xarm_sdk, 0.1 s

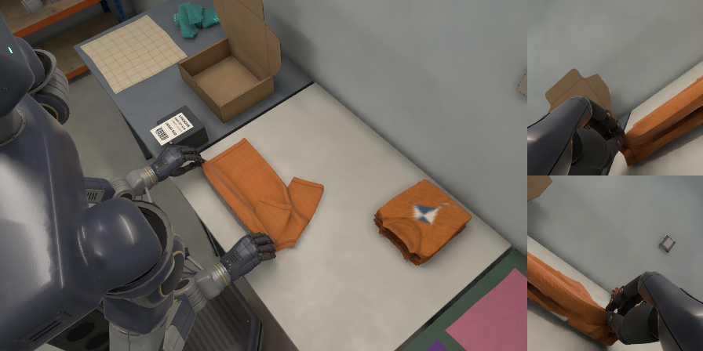R 325 -113 42, 74 0 -68, 68 0 74, 0, tips 19 49 121, 22 60 127, 4 52 124, -12 49 122, -28 51 109. L 326 225 43, 74 0 -67, -67 0 -74, 0, tips 18 -49 121, 22 -60 127, 4 -53 124, -12 -51 122, -28 -52 109. Base. Camera 126 -515 1046, 27 48 -83, 80 -60 -8
right.set_servo_cartesian([325.5, -112.8, 42.0, 132.6, 0.1, 90.0])
right.set_gripper_position(0)
right.move_thumb(19.2, 48.6, 121.0)
right.move_index(22.4, 60.0, 126.7)
right.move_middle(4.2, 52.3, 124.1)
right.move_ring(-12.4, 49.2, 122.0)
right.move_little(-27.9, 51.4, 109.3)
left.set_servo_cartesian([325.8, 224.6, 43.0, -132.3, 0.1, -89.9])
left.set_gripper_position(0)
left.move_thumb(17.6, -49.1, 120.7)
left.move_index(22.4, -60.4, 126.5)
left.move_middle(4.4, -52.8, 124.3)
left.move_ring(-12.4, -50.5, 121.8)
left.move_little(-27.7, -51.7, 109.4)
base.move(0.0, 0.0, 0.0)

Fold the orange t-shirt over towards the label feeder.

right.set_servo_cartesian([315.9, -113.3, 30.3, 130.6, 0.2, 90.0])
right.move_thumb(21.8, 81.5, 97.8)
right.move_index(18.9, 30.7, 112.8)
right.move_middle(4.7, 43.1, 119.1)
right.move_ring(-12.4, 49.7, 122.0)
right.move_little(-27.8, 51.4, 109.3)
left.set_servo_cartesian([316.3, 224.1, 31.3, -130.3, 0.0, -89.9])
left.move_thumb(22.0, -81.5, 98.2)
left.move_index(19.2, -32.0, 113.2)
left.move_middle(5.2, -43.4, 118.8)
left.move_ring(-12.4, -50.6, 121.8)
left.move_little(-27.6, -51.6, 109.4)
